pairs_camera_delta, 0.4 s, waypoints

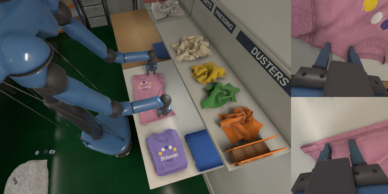R 130 134 1066, 2 51 86, -98 17 -8, 46. L 50 -213 1275, 1 51 86, -98 17 -8, 46. Base. Camera 1002, -3 -51 -86

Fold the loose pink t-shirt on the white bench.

R: position x=-2 y=+3 z=+3 rotation rx=-0.5 ry=-0.6 rz=-0.2 grip=-10 | L: position x=-2 y=+2 z=+2 rotation rx=+0.1 ry=-0.1 rz=-0.6 grip=-10 | base forward=+0 left=+0 turn_left=+0.0
